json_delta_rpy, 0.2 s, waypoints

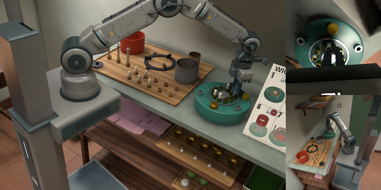R 544 -429 114, 0 0 -100, -61 -79 0, 9. Base. Camera -450 -823 786, 59 55 -59, 71 -71 4

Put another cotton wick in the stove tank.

{"arm": {"position": {"x": 0.0, "y": 0.0, "z": -8.0}, "rotation": {"roll": 0.2, "pitch": 0.0, "yaw": 0.5}, "grip": 0.06}}
